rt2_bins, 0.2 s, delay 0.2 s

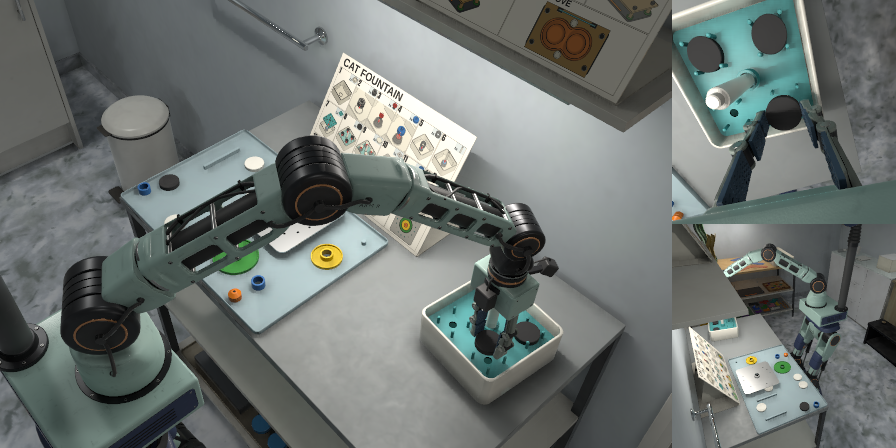R 568 -318 130, 0 1 -100, -13 -99 -1, 47. Base. Camera -137 -694 1205, 46 52 -72, 74 -67 -1

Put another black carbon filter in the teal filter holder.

0 128 128 127 128 128 128 184 128 128 128
